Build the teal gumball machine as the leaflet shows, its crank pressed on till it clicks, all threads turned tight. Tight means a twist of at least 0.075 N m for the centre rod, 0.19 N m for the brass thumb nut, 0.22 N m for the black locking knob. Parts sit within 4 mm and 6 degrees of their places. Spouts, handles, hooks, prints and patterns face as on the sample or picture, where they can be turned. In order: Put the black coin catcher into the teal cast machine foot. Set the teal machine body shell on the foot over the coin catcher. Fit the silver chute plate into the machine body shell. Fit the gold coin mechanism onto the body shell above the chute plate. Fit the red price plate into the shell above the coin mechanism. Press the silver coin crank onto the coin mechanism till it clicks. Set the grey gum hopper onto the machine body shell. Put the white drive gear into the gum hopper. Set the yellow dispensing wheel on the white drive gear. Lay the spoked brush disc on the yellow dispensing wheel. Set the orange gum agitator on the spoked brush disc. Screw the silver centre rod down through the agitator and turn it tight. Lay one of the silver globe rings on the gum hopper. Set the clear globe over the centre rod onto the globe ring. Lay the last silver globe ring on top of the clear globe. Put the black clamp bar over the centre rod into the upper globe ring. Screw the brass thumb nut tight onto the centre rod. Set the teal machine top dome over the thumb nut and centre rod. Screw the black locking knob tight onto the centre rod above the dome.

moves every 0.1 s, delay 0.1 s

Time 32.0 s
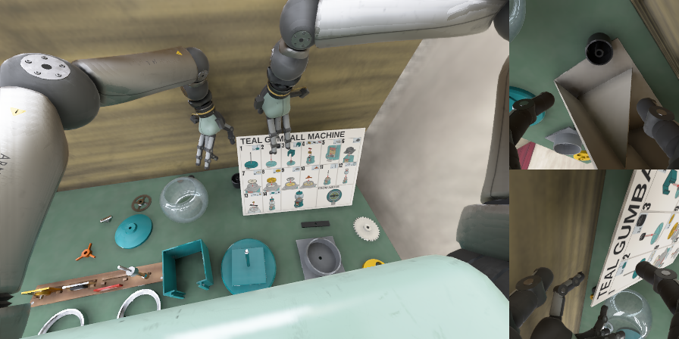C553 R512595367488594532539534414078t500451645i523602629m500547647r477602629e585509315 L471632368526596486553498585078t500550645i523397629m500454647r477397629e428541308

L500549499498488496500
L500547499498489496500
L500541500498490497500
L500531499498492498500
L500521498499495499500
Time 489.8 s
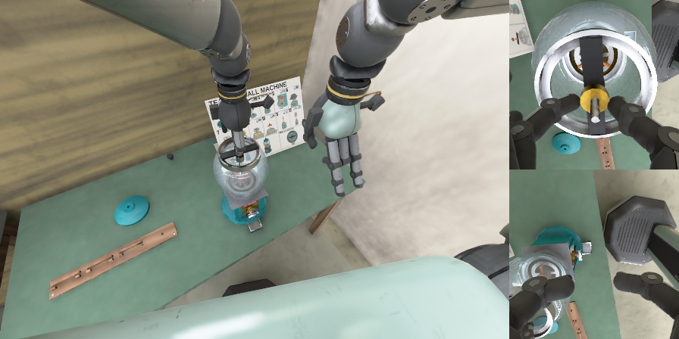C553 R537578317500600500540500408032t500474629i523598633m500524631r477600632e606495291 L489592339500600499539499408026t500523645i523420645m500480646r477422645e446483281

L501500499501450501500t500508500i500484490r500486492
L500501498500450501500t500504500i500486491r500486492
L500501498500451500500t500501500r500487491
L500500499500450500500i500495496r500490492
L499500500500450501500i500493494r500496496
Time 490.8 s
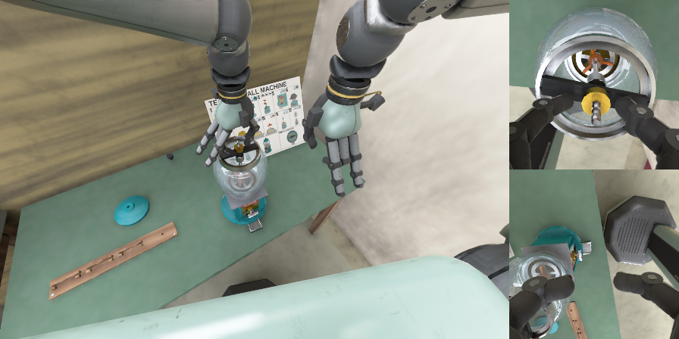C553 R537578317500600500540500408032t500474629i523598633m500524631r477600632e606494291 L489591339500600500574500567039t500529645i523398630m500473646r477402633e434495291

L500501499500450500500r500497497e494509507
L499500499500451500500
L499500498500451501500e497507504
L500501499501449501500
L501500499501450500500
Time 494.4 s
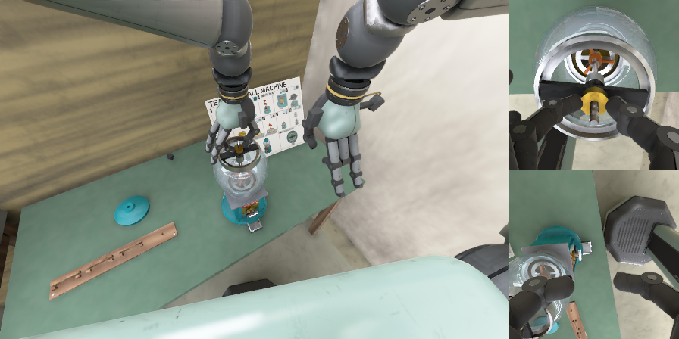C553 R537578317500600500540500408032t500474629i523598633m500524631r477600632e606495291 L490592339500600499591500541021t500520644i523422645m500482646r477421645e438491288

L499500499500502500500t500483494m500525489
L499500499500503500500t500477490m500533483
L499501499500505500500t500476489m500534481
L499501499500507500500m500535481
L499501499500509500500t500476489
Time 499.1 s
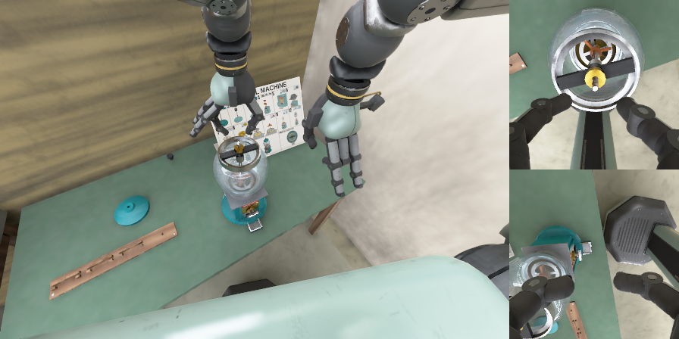C553 R537578317500600500540500408032t500474629i523598633m500524631r477600632e606494291 L489577339500600499600500505045t500532645i523398629m500470647r477398629e441483280

Lt500562484m500443489r500500499
Lt500555478m500452484
Lm500467483
Lm500480487
Lm500489492
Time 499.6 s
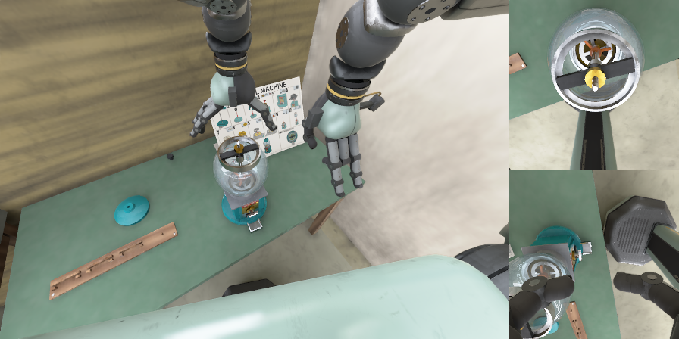C553 R537578317500600500540500408032t500474629i523598633m500524631r477600632e606494291 L489577339500600499600500505126t500595631i523398629m500406634r477399629e441483280

Lt500507494
R500501500 L499500499t500493506i500519512m500518511r500519512
R502503505 L494501499501497500500t500485511
R504507512 L488503500501494500500t500484512i500517510
R506511521 L481505500500490500500m500507504
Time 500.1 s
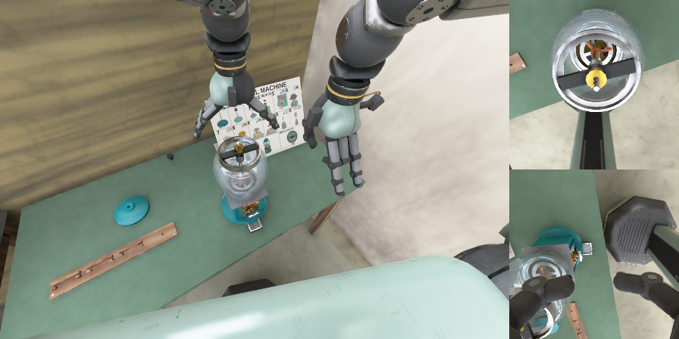C553 R538579319500600500540500408032t500474629i523598633m500524631r477600632e606495292 L488578340500600500600500508126t500592634i523413639m500413639r477414639e439483280

R509514529 L474506501500486500500
R511516534 L471507501500485500500i500501501m500501501
R512518537e495508512 L469507501500484500500t500499501
R512518537e493507512 L468507501500483500500
R512518538e492508513 L467507501500483500500
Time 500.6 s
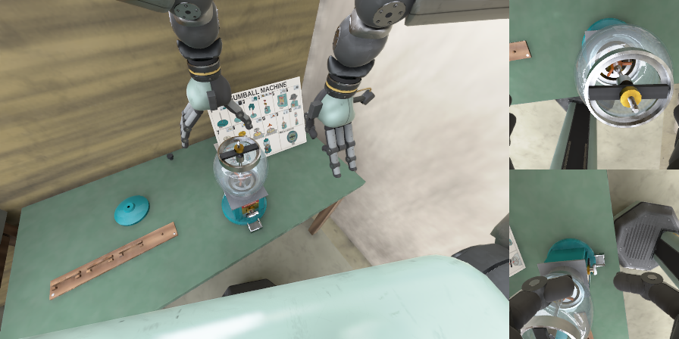C553 R544587337500600499540499408032t500474629i523598633m500524631r477600632e604500298 L473581341500600500594500535126t500584639i523417641m500417641r477417641e426485281

R511517535 L467507501500483500500e475508501
R510514529 L468507501500483500500e475510502
R507510521 L468507501500483500500e476511502
R504507514 L468507501500483501500e474514503
R502504506 L468507501500483501500e476514502
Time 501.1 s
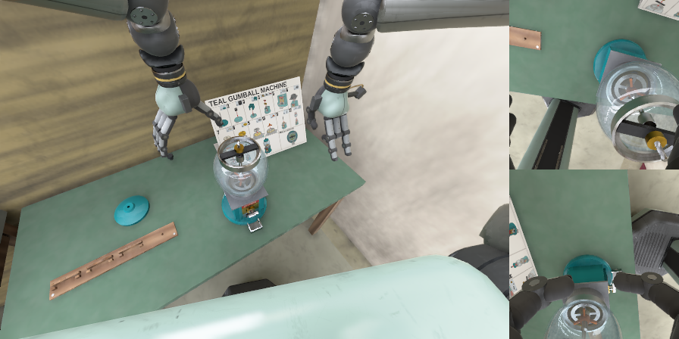C553 R549594353500600499540499408032t500474629i523598633m500524631r477600632e600504304 L455585342501600499577500564126t500584640i523417642m500417641r477417641e412491281

L469507502500483500500e480510498
R500500499 L469507501500483500500
L468506501500483501500e480511498
L470506502500485501500e479514499
L474506501500487500500
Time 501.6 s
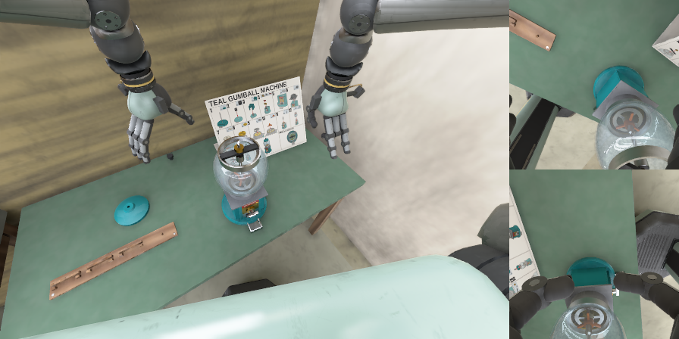C553 R550595354500600500540500408032t500474629i523598633m500524631r477600632e600504304 L437588343500600499553501585126t500584640i523417642m500417641r477417641e400497280

L481505500500489500500
L488503500501493500500
L494501500501497501500
L498501499500499501500
hold
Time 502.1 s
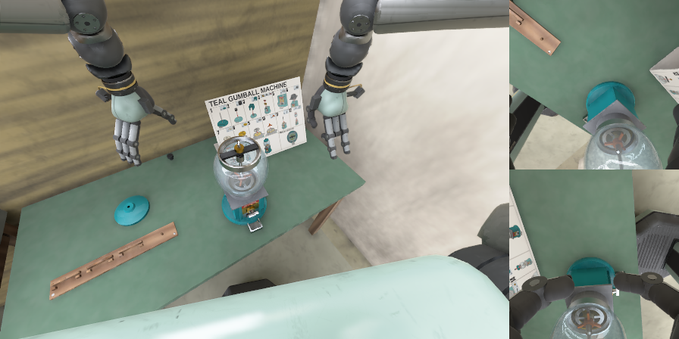C553 R550595354500600500540500408032t500474629i523598633m500524631r477600632e600504304 L430590344500600500540500592126t500584640i523417642m500417641r477417641e397499279

hold
hold
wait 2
L501500499
hold
hold
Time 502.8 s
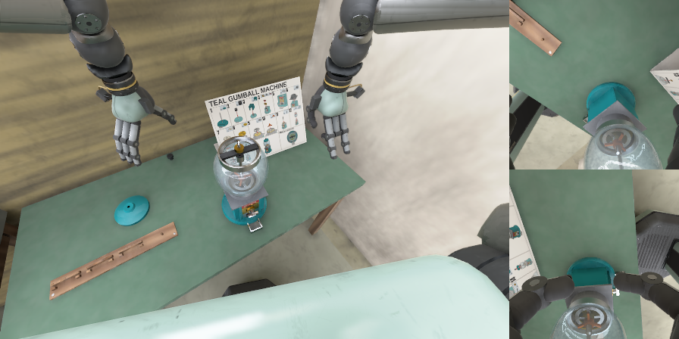C553 R550595354500600500540500408032t500474629i523598633m500524631r477600632e600504304 L430590344500600499540501592126t500584640i523417642m500417641r477417641e397499279

hold
B501497504
B502490516
B505480533
B507470549
B509464559
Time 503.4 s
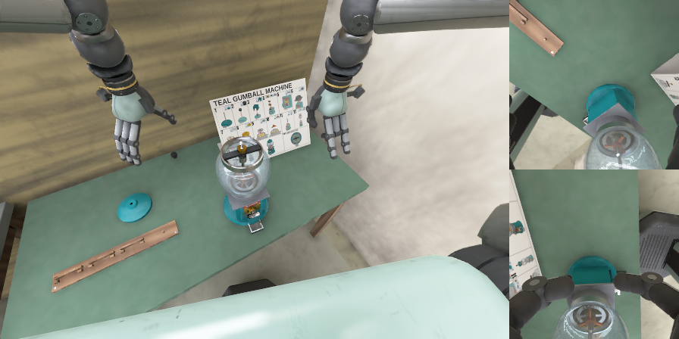C552 R550595355500600500540500408032t500474629i523598633m500524631r477600632e601504307 L430590344500600499540501592126t500584640i523417642m500417641r477417641e398499278

B510461564
B511461563
B510465557
B507473546
B504482532
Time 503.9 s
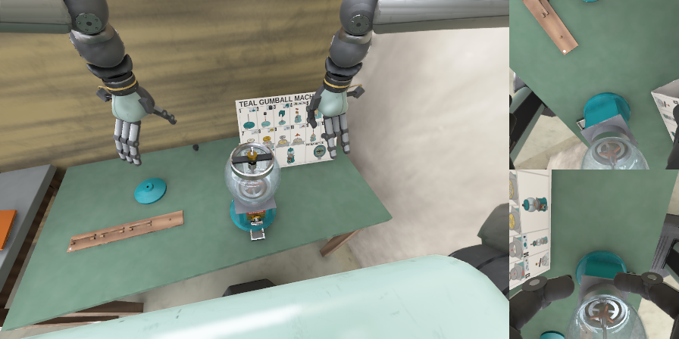C553 R549595354500600500540500408032t500474629i523598633m500524631r477600632e599504306 L430590344500600499540501592126t500584640i523417642m500417641r477417641e397499278

B502492515
hold
hold
hold
hold
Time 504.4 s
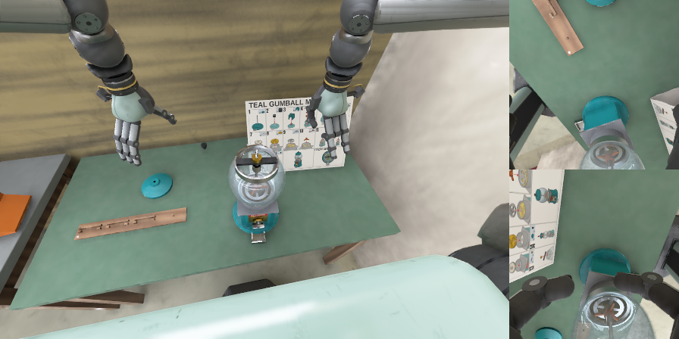C553 R550595354500600500540500408032t500474629i523598633m500524631r477600632e600504304 L430590344500600499540501592126t500584640i523417642m500417641r477417641e397499279

hold
L496507500500497500500
L491515502500494500500
L486524504500490500500
L482530505500487500500
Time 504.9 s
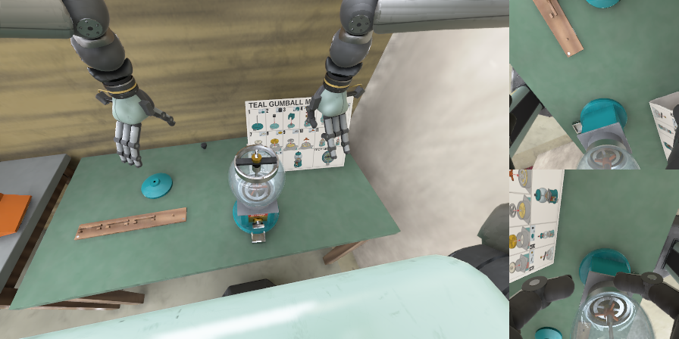C553 R550595354500600500540500408032t500474629i523598633m500524631r477600632e600504304 L427594345500600499534501594126t500584640i523417642m500417641r477417641e395502281

L480535506500484500500
L478538507501483500500
L478539507501483500500e486532508
L478538507500483500500
L477539507500483500500
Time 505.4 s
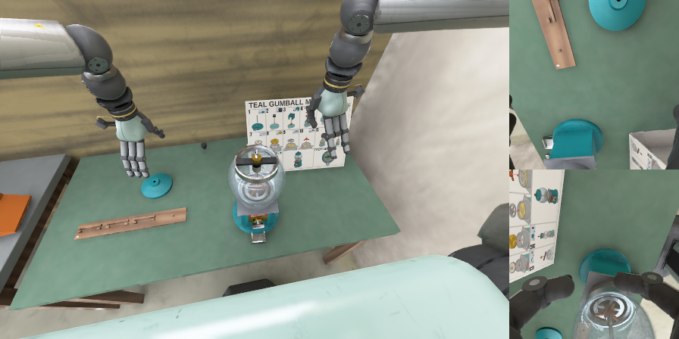C553 R550595354500600500540500408032t500474629i523598633m500524631r477600632e600504304 L416614349500600499504501600126t500584640i523417642m500417641r477417641e389517285

L478538507501483500500e491533507
L478539507500483500500e493534507
L477538507500483500500e497530507
L478539507500483501500
L478539507501483500500
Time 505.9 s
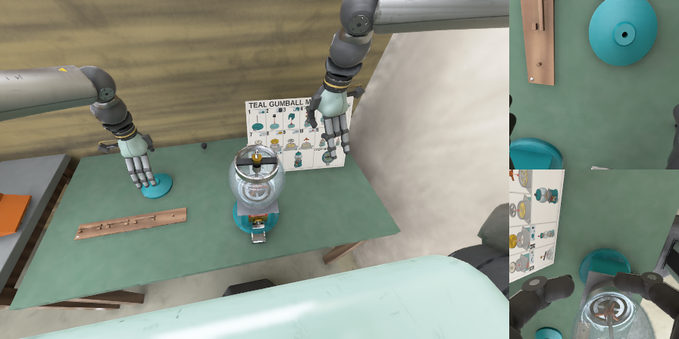C553 R550595354500600500540500408032t500474629i523598633m500524631r477600632e600504304 L403636353501600498471502596126t500584640i523417642m500417641r477417641e387534289

L478539507501483500500e500534505
L478537507500483500500e504533507
L480536506500484500500e508529507
L483531506501487501500e508525507
L487523505501490501500
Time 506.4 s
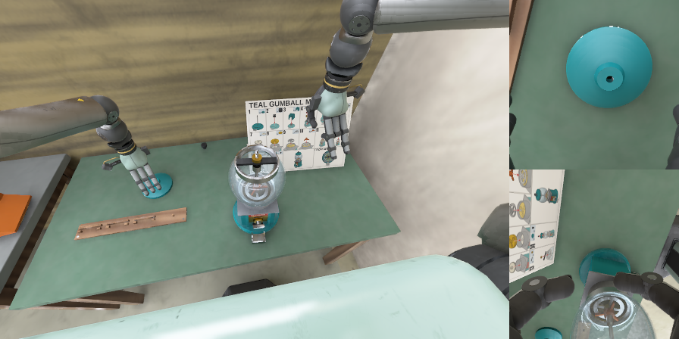C553 R550595354500600500540500408032t500474629i523598633m500524631r477600632e600504304 L391656357501600498443502582126t500584640i523417642m500417641r477417641e389551292

L491515503500493500500
L496508501
hold
L500500498501500500500
hold
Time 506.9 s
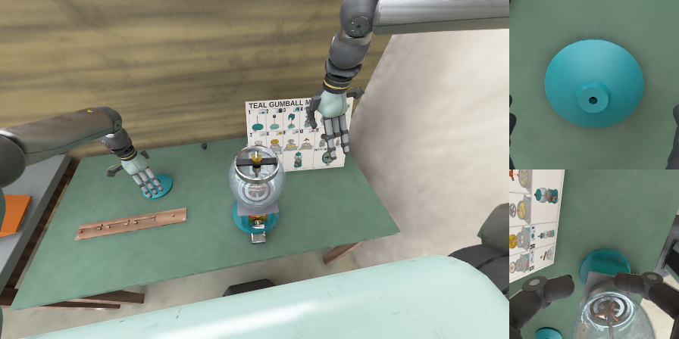C553 R550596354500600500540500408032t500474629i523598633m500524631r477600632e600504304 L388663358501600498436502577126t500584640i523417642m500417641r477417641e391555293

L500500499
hold
hold
L505505503
L509510506500500501500
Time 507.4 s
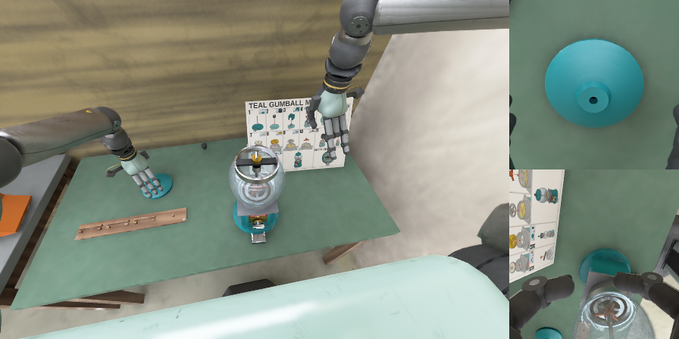C553 R550596354500600500540500408032t500474629i523598633m500524631r477600632e600504304 L388663359501600499436502577126t500584640i523417642m500417641r477417641e392556294

L508515505
L505519503
L502521500
L500519499
L500517499
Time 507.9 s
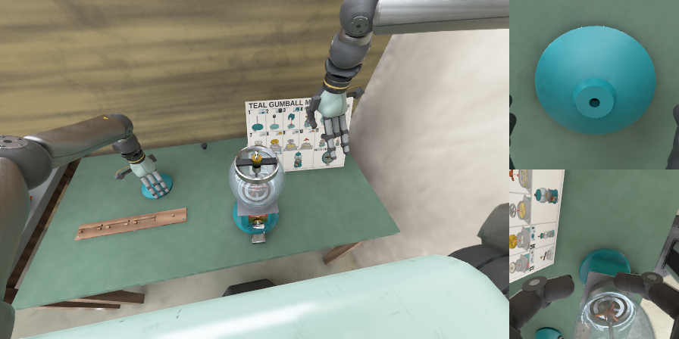C553 R550596354500600500540500408032t500474629i523598633m500524631r477600632e600504304 L391672361501600498436502577126t500584640i523417642m500417641r477417641e398563297

L500515499500500500500
L500509499
hold
hold
hold
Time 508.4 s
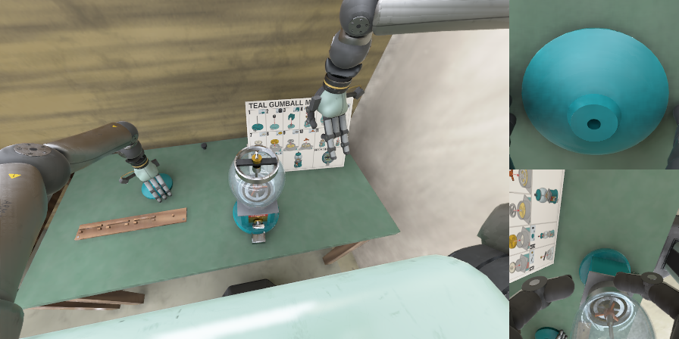C553 R550596354500600500540500408032t500474629i523598633m500524631r477600632e600504304 L391677361501600498436502577126t500584640i523417642m500417641r477417641e400566297

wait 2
L500501499
L500503499
L500504499
L500504499
L500500499
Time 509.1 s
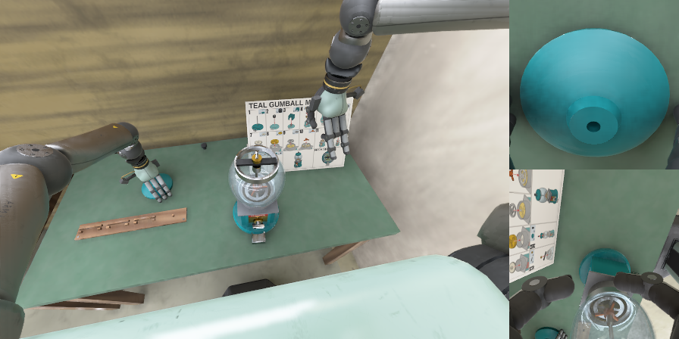C553 R550596354500600500540500408032t500474629i523598633m500524631r477600632e600504304 L391678361500600499436501577126t500584640i523417642m500417641r477417641e401567298

hold
hold
hold
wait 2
Li500501501r500499500
L500501498t500496503i500505503m500504503r500502502
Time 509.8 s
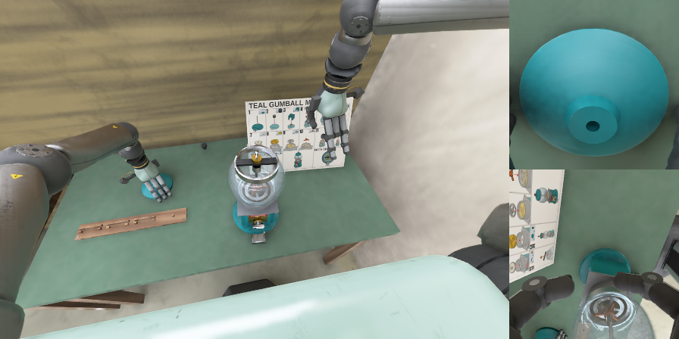C553 R550596354500600500540500408032t500474629i523598633m500524631r477600632e600504304 L391678361500600499436501577126t500584640i523417642m500417641r477417641e401567298

Lt500495503i500506503r500503502
Lt500494503i500506503m500505503r500505503
Lt500493504i500506503m500507503r500506503
Lm500507503r500505503
Lt500495503i500505502r500504503
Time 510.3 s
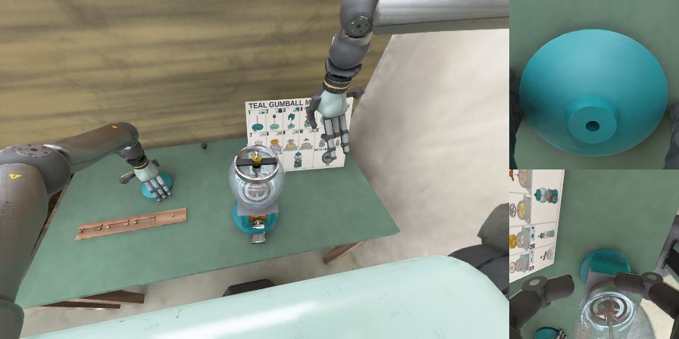C553 R550596354500600500540500408032t500474629i523598633m500524631r477600632e600504304 L390677361500600499436501577126t500582642i523423645m500423645r477423645e400567298

Lt500494503i500505502r500504502
Lt500493503m500504501r500506502
L500502498r500508501
L500502498t500493502i500506501m500505501r500505501
Lm500506500r500505500
L501502498i500505500m500501500r500506500
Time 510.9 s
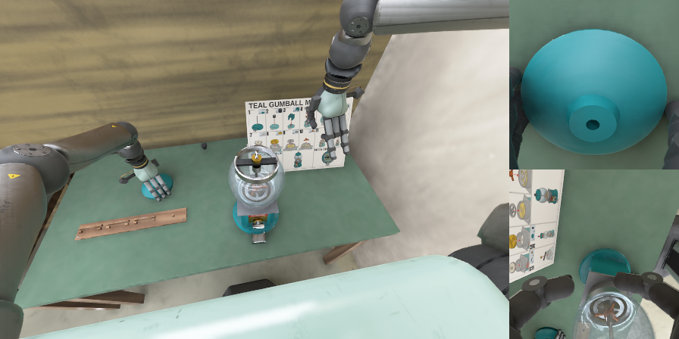C553 R550596354500600500540500408032t500474629i523598633m500524631r477600632e600504304 L390677361500600499436501577126t500578643i523429647m500429646r477429646e400566298

Li500505500
L501501499t500493501i500505500r500506500
Lt500492501i500506500r500506500
L501502498i500506500r500506500
Lt500495502i500502501m500503501r500503501
Lt500487505i500505502m500507502r500506502
L500501499t500479507i500509503m500511503r500510503
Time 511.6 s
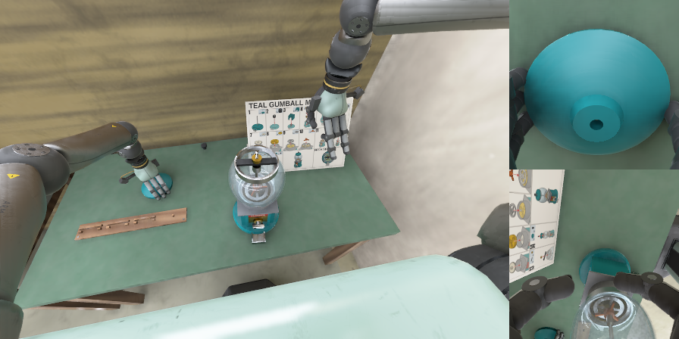C553 R550596354500600500540500408032t500474629i523598633m500524631r477600632e600504304 L391677361500600499436501577126t500575643i523434646m500429646r477435646e400566297

Lt500475507i500512503m500511503r500513503
hold
Lt500475505i500513502r500514502
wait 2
L500499498
L501496498
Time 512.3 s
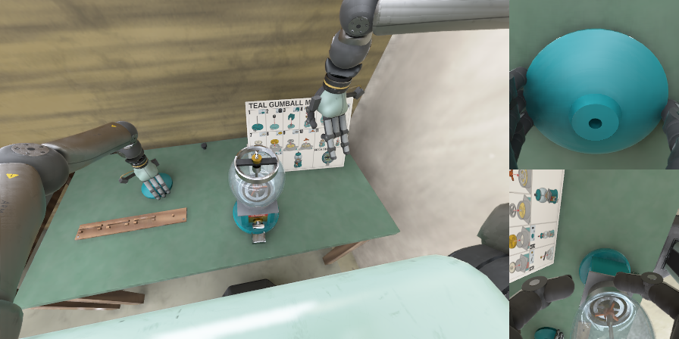C553 R550596354500600500540500408032t500474629i523598633m500524631r477600632e600504304 L390676361500600499436501577124t500572645i523435647m500431647r477435646e399566297

L501491498
L501485499
L502477498500501500500
L506469496500502500500
L516463493500505500500
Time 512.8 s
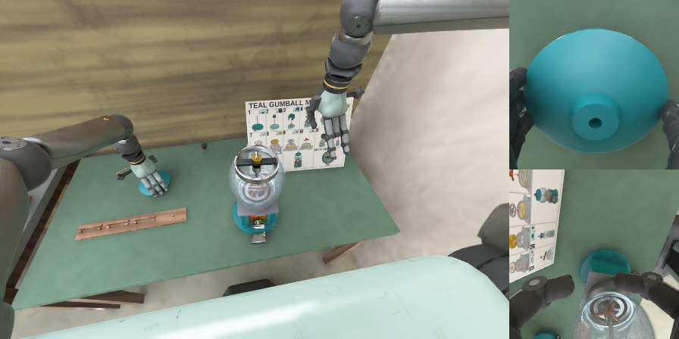C553 R550595354500600500540500408032t500474629i523598633m500524631r477600632e600504304 L392667360500600499437501578124t500572645i523435647m500431647r477435646e394558295

L524461489500508500500
L529461488500510500500
L530461487500510500500
L530461487500510499500
L530461487499511499500
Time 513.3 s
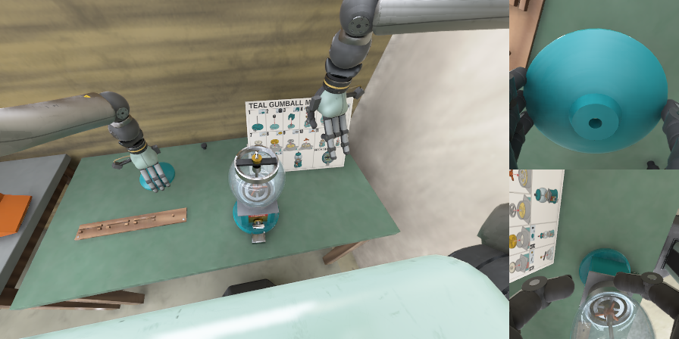C553 R550596354500600500540500408032t500474629i523598633m500524631r477600632e600504304 L407645354500600499452501588124t500572645i523435647m500431647r477435646e387543290

L530461487499511500500t500477504i500514502r500515502e501476498
L531461487500510500500e503474498
L531462488500510500500e507470499
L531461487500510500500e509468499
L530462487499510500500e510470499
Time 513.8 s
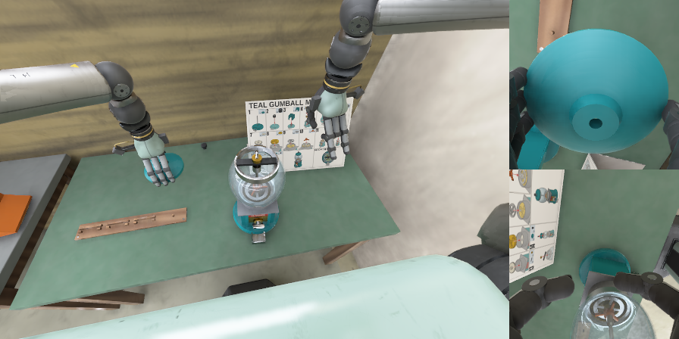C553 R550596354500600500540500408032t500474629i523598633m500524631r477600632e600504304 L424624348500600499470501595124t500572644i523435647m500431647r477436646e388528289

L530462487499510499500e513467498
L530462488500510499500e514468497
L530461487500510500500e517467496
L530461487500510500500e519467495
L529462488500510500500e518470494
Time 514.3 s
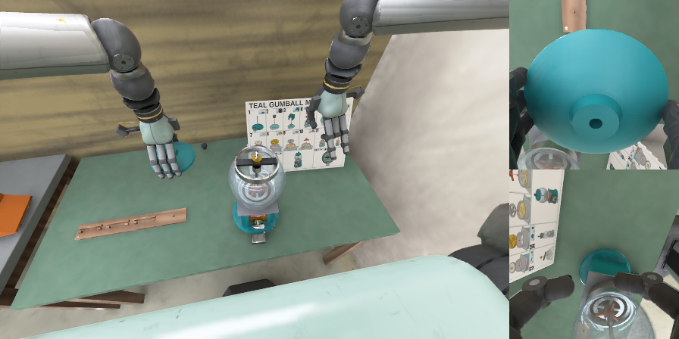C553 R550596354500600500540500408032t500474629i523598633m500524631r477600632e600504304 L441602341500600499489501599124t500572644i523435647m500431647r477436646e396509286

L530462487500510500500e521468492
L529463487500510500500e521470492
L527465489500510500500e519476493
L525468490499509499500e517480494
L519476492499506499500e515482493
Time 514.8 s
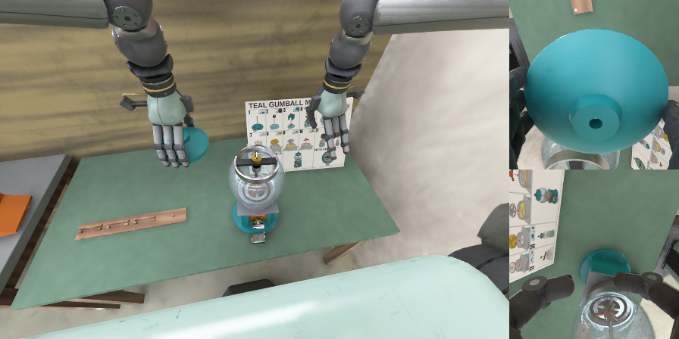C553 R550596354500600500540500408032t500474629i523598633m500524631r477600632e600504304 L456583336500600499508501600124t500572644i523435647m500431647r477436646e406495282

L512485494500504500500e513484492
L505492496e508490494
Le502497498
hold
hold
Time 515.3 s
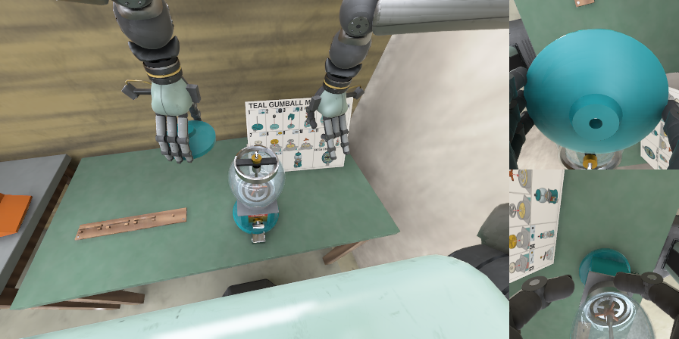C553 R550596354500600500540500408032t500474629i523598633m500524631r477600632e600504304 L460578334500600499512501599124t500572644i523435647m500431647r477436646e410490280

L500500499
L502500498
L508500498
L516500497
L527501496
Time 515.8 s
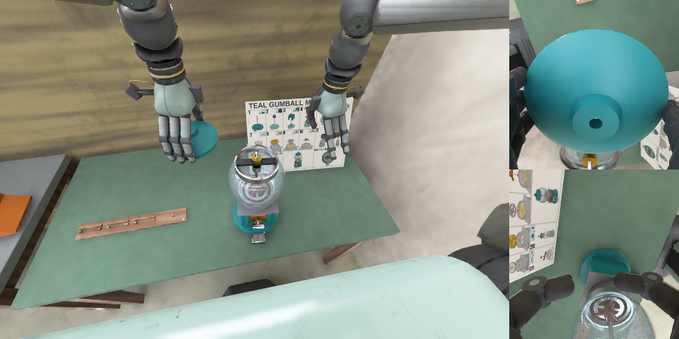C553 R550596354500600500540500408032t500474629i523598633m500524631r477600632e600504304 L463579334500600499512501599124t500572644i523435647m500431647r477436646e412490281

L536501495
L542501494
L546501494
L547502494e533500509
L546502494501500499500e534501508
